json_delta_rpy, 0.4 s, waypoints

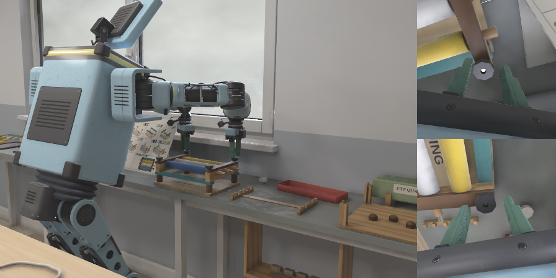R 583 -290 905, 0 -1 -100, 99 14 0, 50. L 577 -2 901, 0 0 -100, 50 86 0, 42. Base. Camera -990 -1291 1274, 80 58 -16, 59 -81 1

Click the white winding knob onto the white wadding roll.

{"right": {"position": {"x": 24.0, "y": -25.6, "z": 41.1}, "rotation": {"roll": -5.4, "pitch": -5.0, "yaw": 20.5}, "grip": 0.49}, "left": {"position": {"x": -53.3, "y": 80.5, "z": 25.9}, "rotation": {"roll": 0.1, "pitch": -0.2, "yaw": 20.0}}}
